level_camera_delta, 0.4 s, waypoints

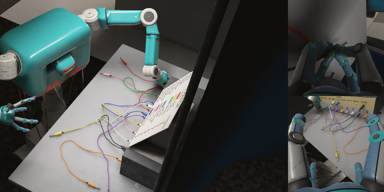R -338 1212 912, 84 38 38, -13 83 -55, 126, tips 0 -73 123, 73 0 123, 0 73 123, -73 0 123. L 335 1464 1438, 60 71 38, 5 -50 86, 10, tips 0 7 117, 16 0 123, 0 -16 122, -5 0 116. Base. Camera 1513, 10 74 66, 99 -13 0

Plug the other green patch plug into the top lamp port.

R500500500t500501500i500500500m500500500r500500500 L434388434500544500490t500495497i477500486m500522486r508500495 B500500500
